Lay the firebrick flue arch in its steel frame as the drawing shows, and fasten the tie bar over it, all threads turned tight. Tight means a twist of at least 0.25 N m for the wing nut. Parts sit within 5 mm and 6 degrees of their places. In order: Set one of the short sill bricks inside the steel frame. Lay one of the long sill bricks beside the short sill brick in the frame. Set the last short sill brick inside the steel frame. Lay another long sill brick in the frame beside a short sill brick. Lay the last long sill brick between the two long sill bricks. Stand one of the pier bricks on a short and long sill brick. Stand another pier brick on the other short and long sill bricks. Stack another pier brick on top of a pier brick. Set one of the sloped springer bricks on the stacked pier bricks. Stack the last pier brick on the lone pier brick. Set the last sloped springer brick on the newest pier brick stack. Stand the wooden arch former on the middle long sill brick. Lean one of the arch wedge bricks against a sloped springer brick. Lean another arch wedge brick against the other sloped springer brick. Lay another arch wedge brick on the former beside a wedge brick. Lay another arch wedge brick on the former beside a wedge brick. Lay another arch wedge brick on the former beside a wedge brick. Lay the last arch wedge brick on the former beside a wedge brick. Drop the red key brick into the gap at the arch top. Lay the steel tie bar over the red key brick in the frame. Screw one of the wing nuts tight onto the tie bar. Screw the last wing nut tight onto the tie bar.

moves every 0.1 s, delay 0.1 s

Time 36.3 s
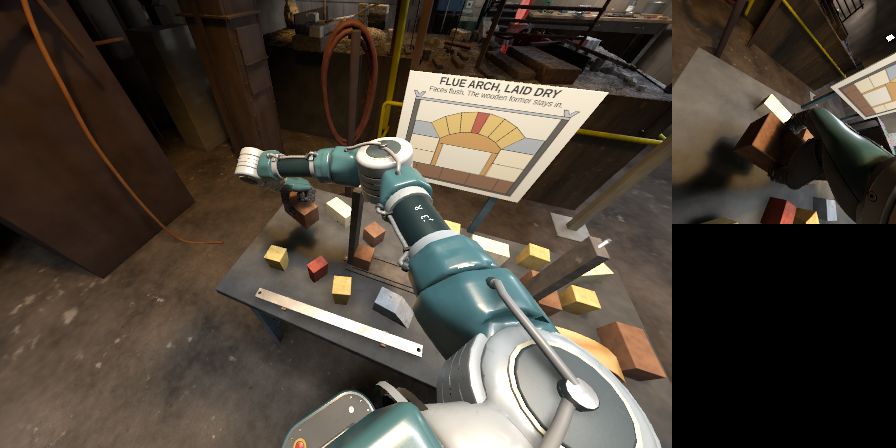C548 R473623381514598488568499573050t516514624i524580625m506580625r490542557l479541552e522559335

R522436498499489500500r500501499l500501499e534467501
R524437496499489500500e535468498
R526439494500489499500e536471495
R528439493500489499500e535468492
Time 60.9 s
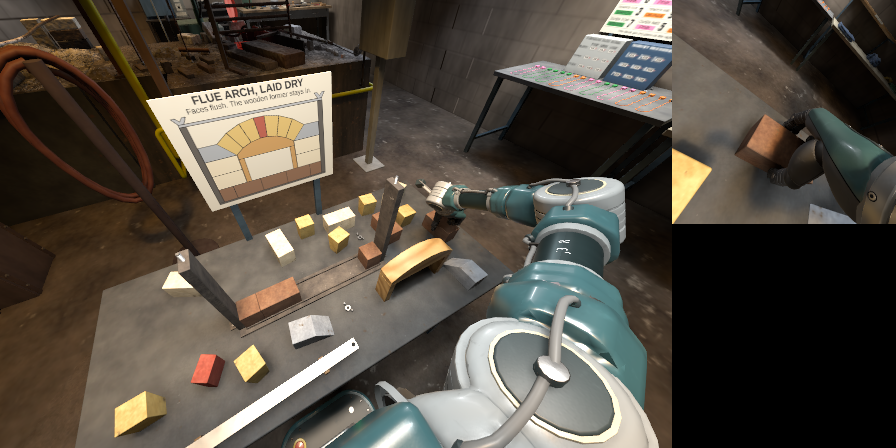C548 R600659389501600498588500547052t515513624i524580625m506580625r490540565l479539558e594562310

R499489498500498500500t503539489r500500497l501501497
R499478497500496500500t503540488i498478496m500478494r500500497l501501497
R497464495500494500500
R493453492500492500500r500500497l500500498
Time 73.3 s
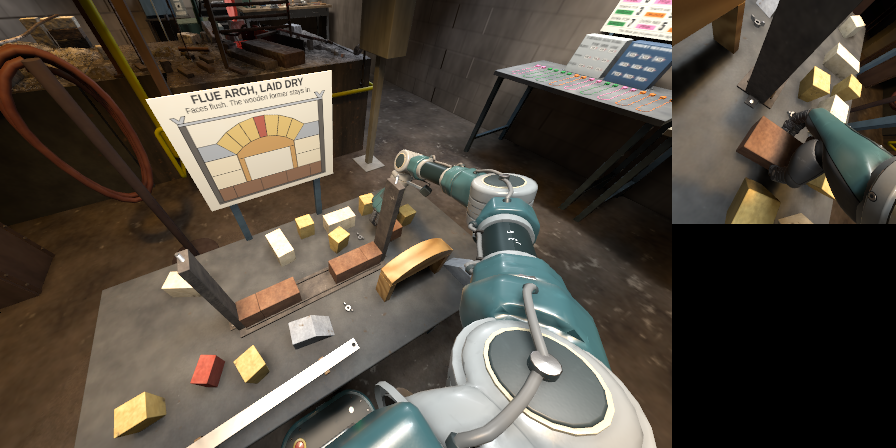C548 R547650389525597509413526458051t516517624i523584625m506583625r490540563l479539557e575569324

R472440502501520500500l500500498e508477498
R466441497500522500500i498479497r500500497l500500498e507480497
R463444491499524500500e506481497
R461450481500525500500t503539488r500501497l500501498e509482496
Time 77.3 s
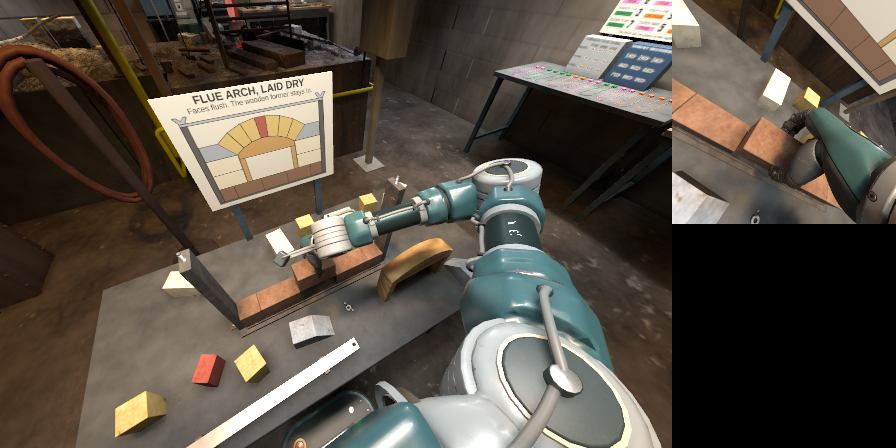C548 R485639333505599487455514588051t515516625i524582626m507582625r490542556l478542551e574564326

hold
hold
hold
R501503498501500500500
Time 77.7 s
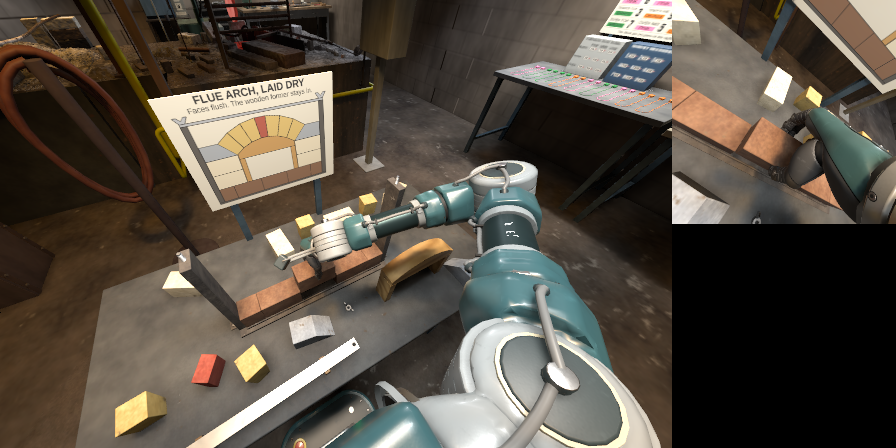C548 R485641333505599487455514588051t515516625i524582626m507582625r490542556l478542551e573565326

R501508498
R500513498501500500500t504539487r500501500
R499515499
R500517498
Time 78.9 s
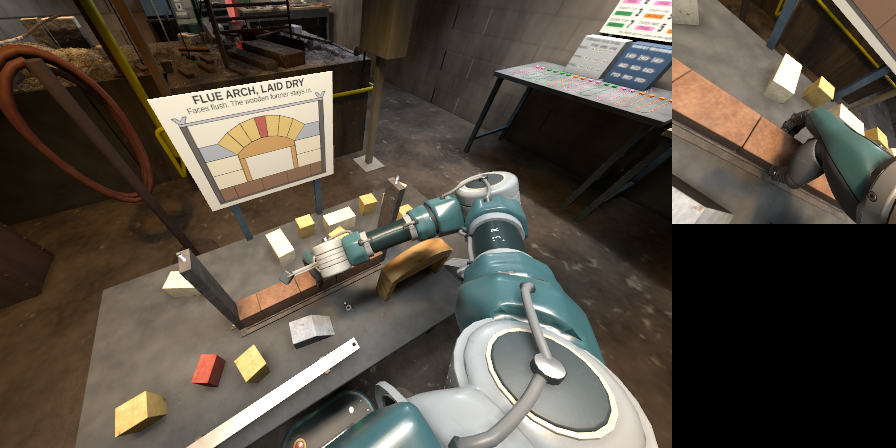C548 R485654332505599489455512589051t515516624i524582626m507582625r490543556l478542551e571571326

hold
Rt501521496i499489499m499488498
R499499499t500501500i500499500m500499500
Rt500499500i500501500m500501500
Rt500499500i500502500m500502500
Rt500499500i500502500m500502500
R500499499t500498500i500503500m500502500
R500498499t500490499i500508500m500507500r500498503l500499503
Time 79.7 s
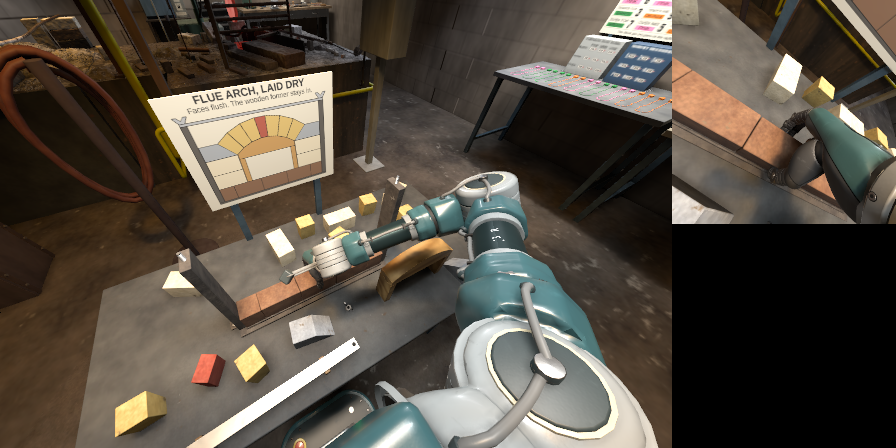C548 R485654333505599489455512589057t515512625i524585626m506585626r490543556l478542551e571571326

R500496499501499500500t500486500i500513500m500512500r500499503
R500488502501495500500t500488500m500511500r500498507l501498506
R501479506501490499500t500494500i500505499m500505499l501499503
R502469514502482499500i500499500m500500499r500500504
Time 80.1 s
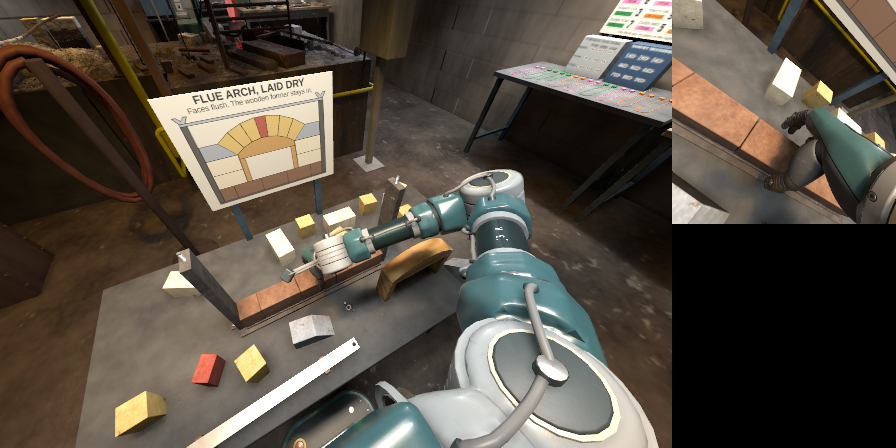C548 R485650334505599490451512586083t515499624i524597626m507596626r490541561l478540555e572570326

R502463521502475499500i500497500m500498500r500500502l500500502
R501460527502471499500i500498500r500500502
R499458530503468499500e511470496
R499456532504468500500l500500502
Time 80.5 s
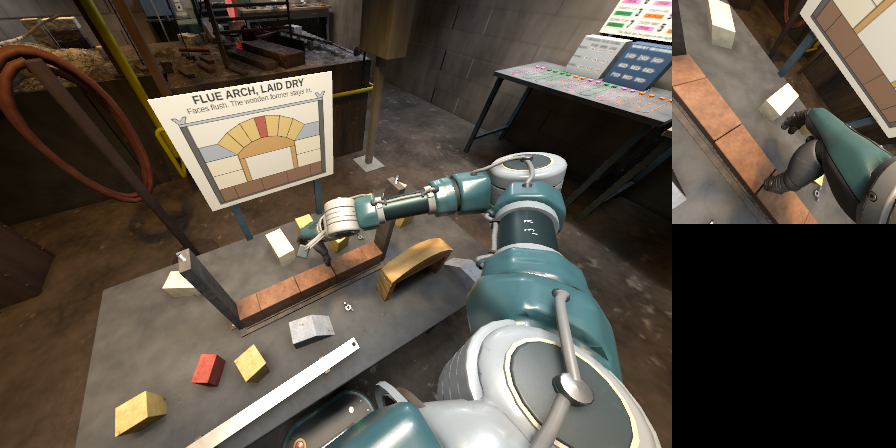C548 R486633346510599496419511558081t515499624i524595625m507595625r490541565l478540558e579556324

R499455533504469500500r500499501e504476497
R500457532503471500500e499482500
R500458532502474501500l501499501
R500464527502479501500
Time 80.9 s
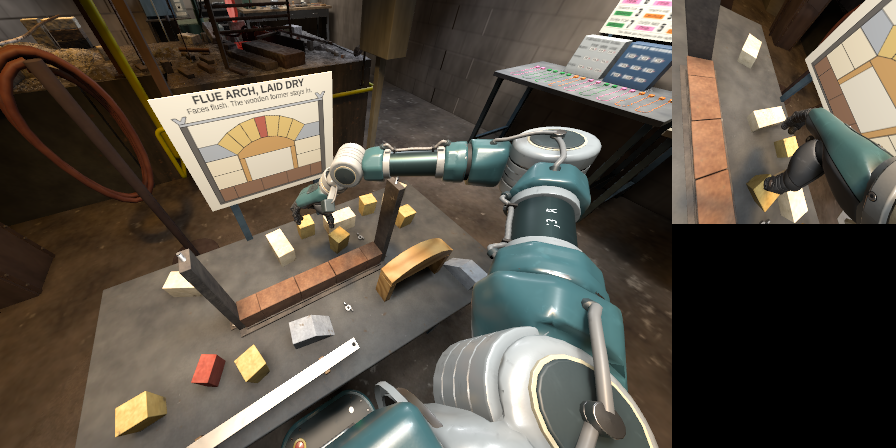C548 R486617359510599503403509524081t515499624i524595625m507595626r490540566l478540559e579549323

R499472521502484501500
R499484512501491500500
R500494504
R500499499500499500500
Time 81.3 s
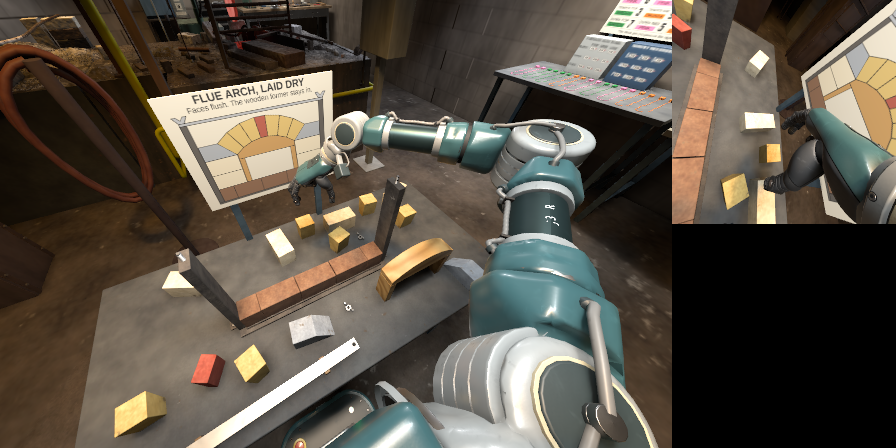C548 R485607367507600506400507505081t515499624i524595625m507595626r490540566l479539560e577547324

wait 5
R500500499
hold
hold
hold
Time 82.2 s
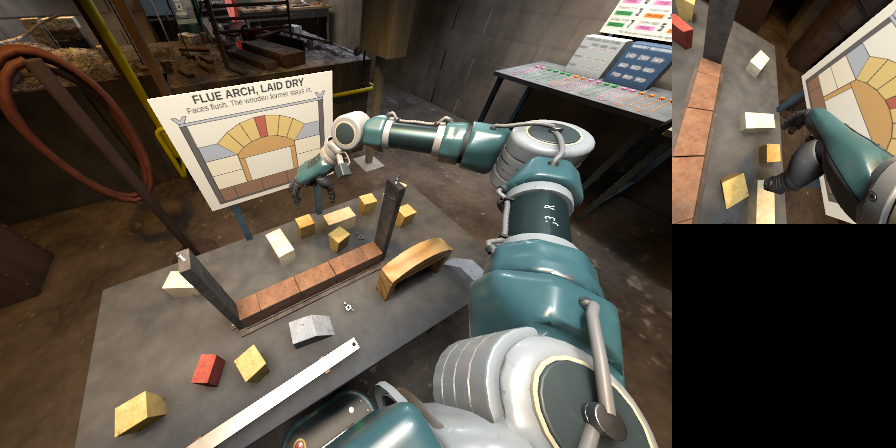C548 R486607367507600506400507504081t515499624i524595625m507595626r490540566l479539560e577547325

B500501505
B500504515
R499500498 B500507529
B499510543
B499513554
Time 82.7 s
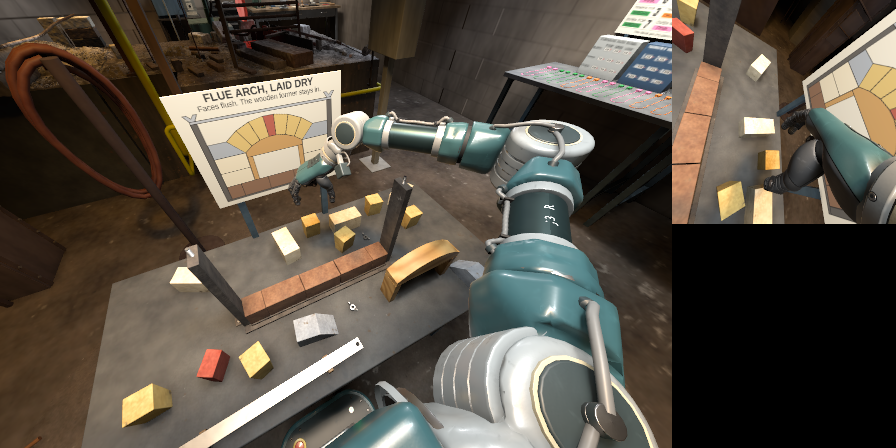C548 R485607367507600506400506504081t515499624i524595625m507595626r490540566l479539560e576547325

B499516563
B499517570
B498518575
B498518576
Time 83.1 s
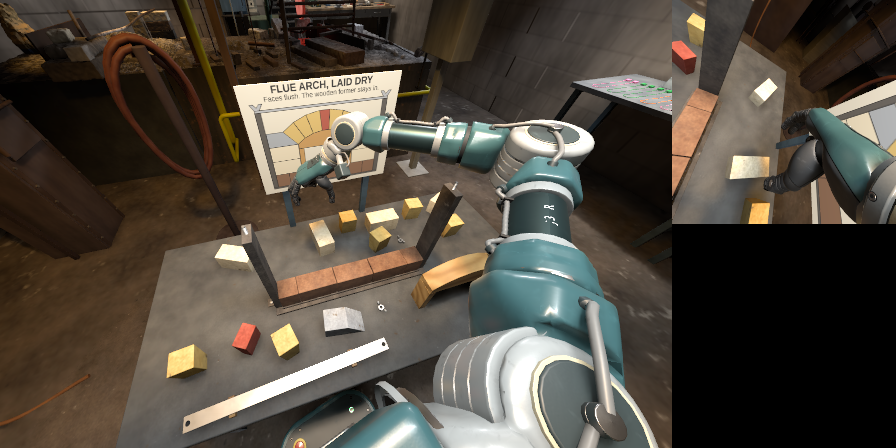C548 R485607367507600506400507504081t515499624i524595625m507595626r490540566l479539560e576547325

B498518574
B499517570
B499516564
B499514556
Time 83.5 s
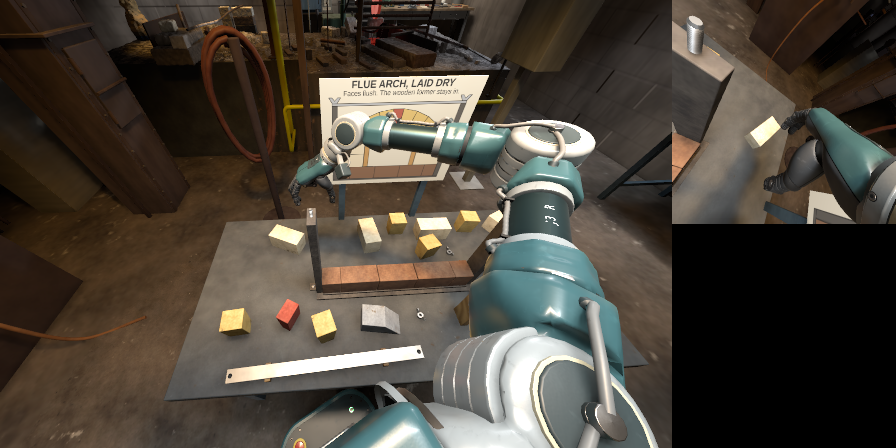C548 R486607367507600506400507504081t515499624i524595625m507595626r490540566l479539560e574547326

B499511545
B499507532
B500504518
hold
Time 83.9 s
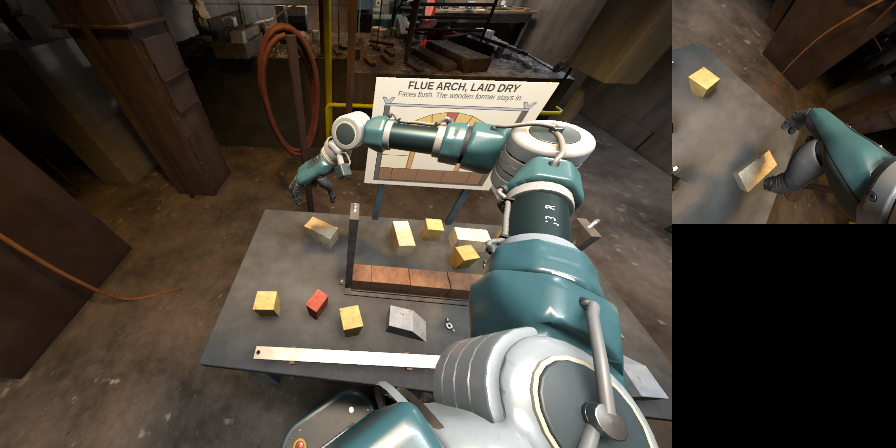C548 R486607367507600506400507504081t515499624i524595625m507595626r490540566l479539560e577547325

hold
hold
hold
hold
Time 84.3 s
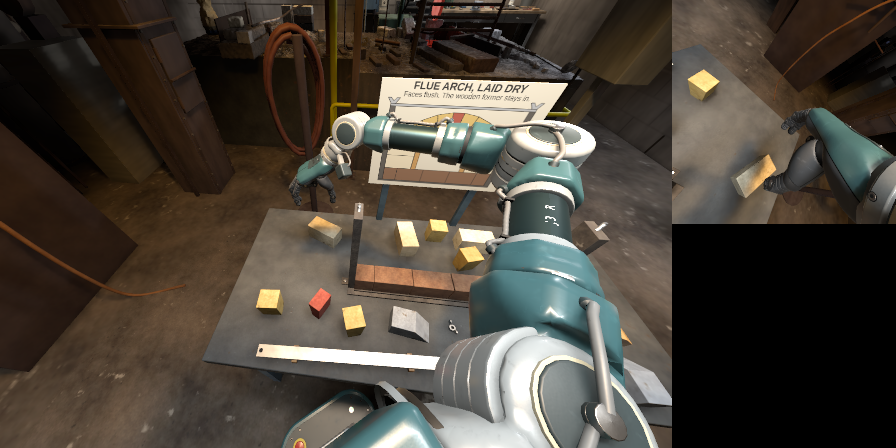C548 R486607367507600506400507504081t515499624i524595625m507595626r490540566l479539560e577547324

R501492500501504500500
R505486502501509500500
R511488506502516500500
R515496511503521500500
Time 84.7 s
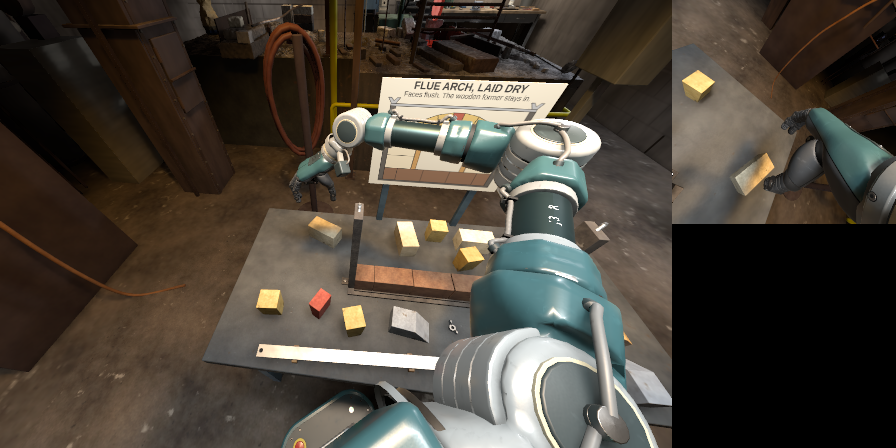C548 R487604368507600507401507510081t515499624i524595625m507595626r490540566l479539560e578546324

R518503517503524500500
R518508519503524499500
R515510518503519499500
R512508514502513499500
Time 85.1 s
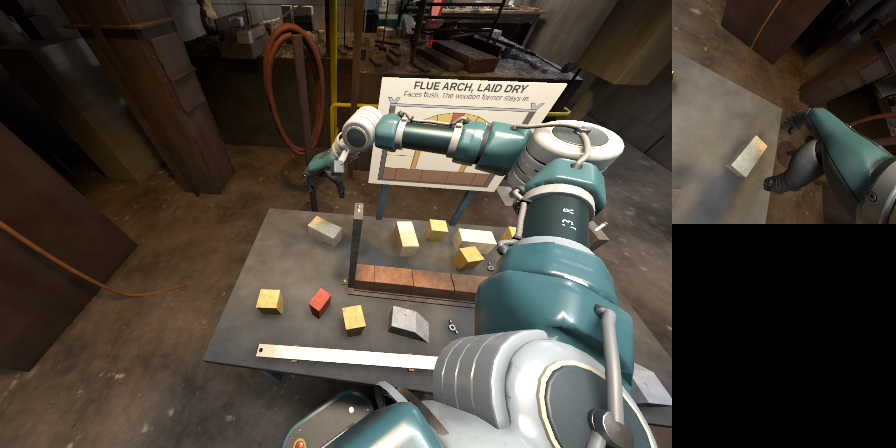C548 R494605375511599508410506543081t515499624i524595625m507595626r490540566l479539560e582546321

R508504507501507499500
R503501501
hold
hold
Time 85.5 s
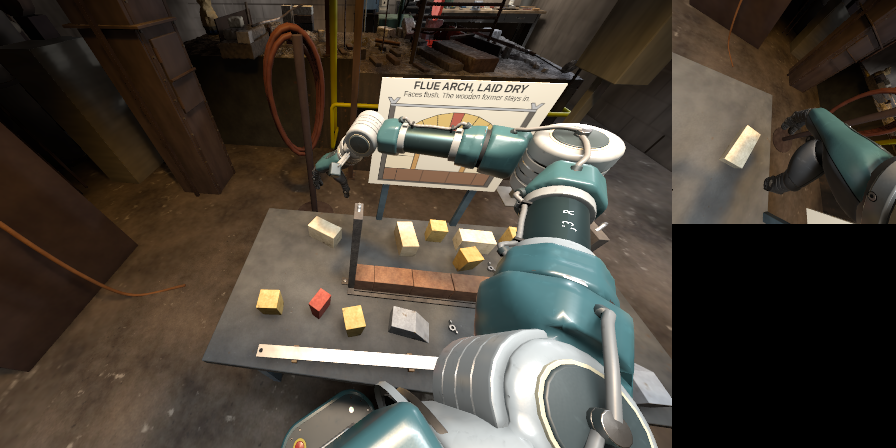C548 R498607379513599508416506554081t515499624i524595625m507595626r490540566l479539560e583547321

B499503500
B497513499
B495527499
B493541499
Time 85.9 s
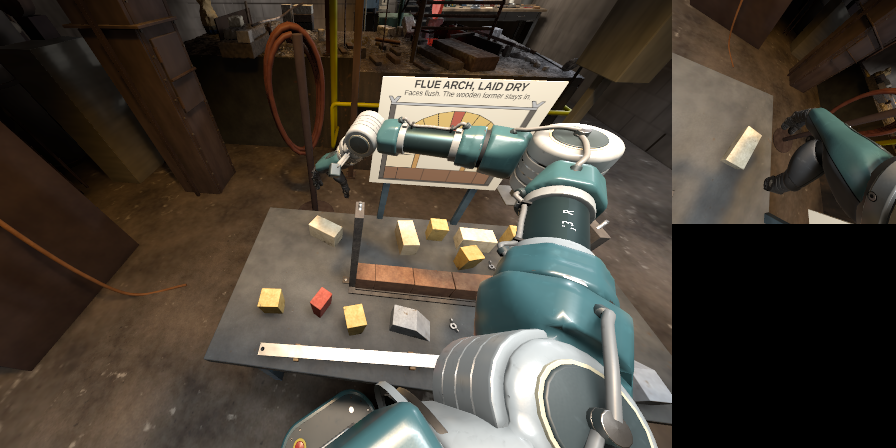C548 R497608379513599508416506554081t515499624i524595625m507595626r490540566l479539560e582547321

B490551500
B489558499
B488561499
R502500500 B489560498
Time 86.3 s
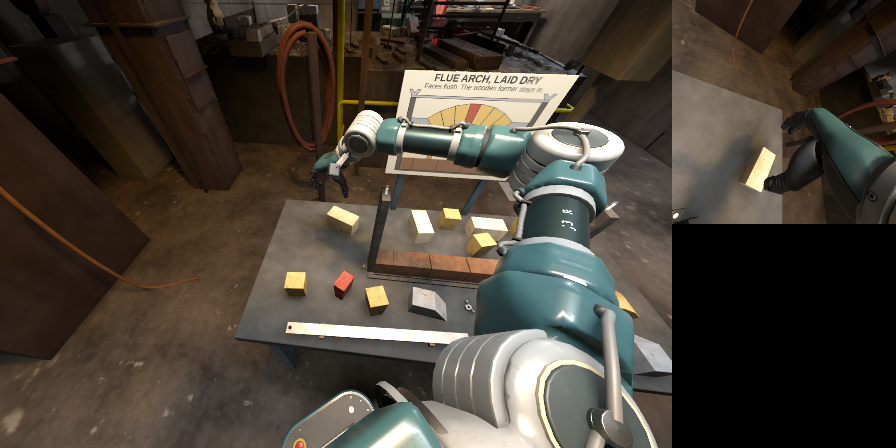C548 R497607379513599508416507554081t515499624i524595625m507595626r490540566l479539560e585547323

Re501497499 B489555499
B491548499
B493537499
B495524499
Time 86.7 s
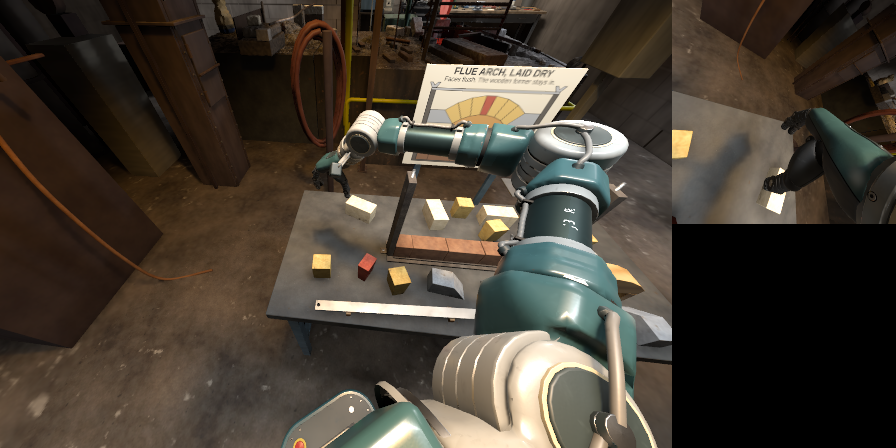C548 R498607380513599508416507554081t515499624i524595625m507595626r490540566l479539560e585546323

B498510500
hold
hold
hold
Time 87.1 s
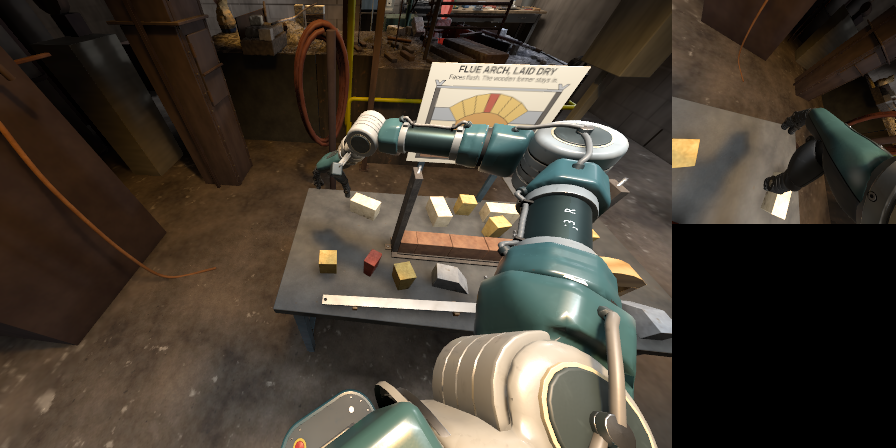C548 R498607380513599508416506554081t515499624i524595625m507595626r490540566l479539560e583546321

hold
hold
hold
hold
